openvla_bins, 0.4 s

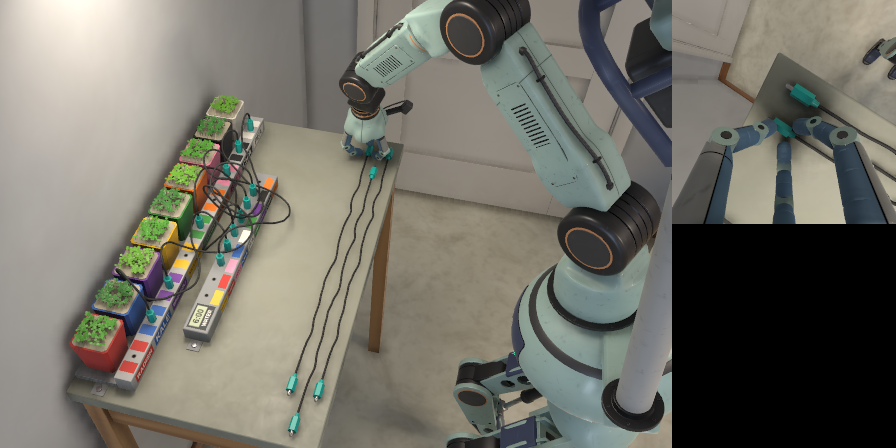R 71 -169 1550, 8 44 90, -23 88 -41, 23, tips 0 -18 147, 18 10 146, -17 10 146. Base. Camera 1909, 0 -67 -74

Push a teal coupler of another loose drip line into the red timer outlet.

129 126 134 123 127 129 38 128 128 128 128 128 128 128 128 128 128 128 128
